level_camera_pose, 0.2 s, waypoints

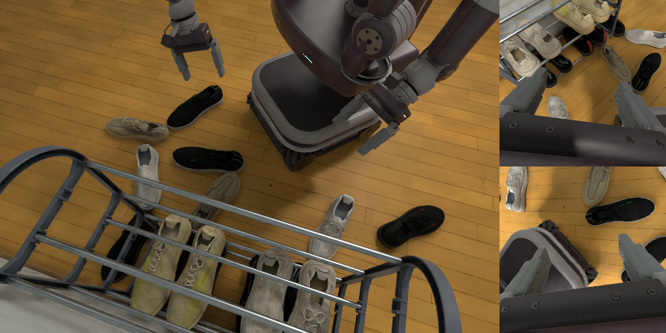R -130 607 593, 21 93 -29, -96 25 11, 94. L 239 580 373, -69 60 -41, -38 18 91, 94. Camera 1063, 0 90 44, 100 0 0
R468652398521593471404525511094 L560645343431560459462518591094

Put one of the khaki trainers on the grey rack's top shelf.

L560646343431561460463518591094
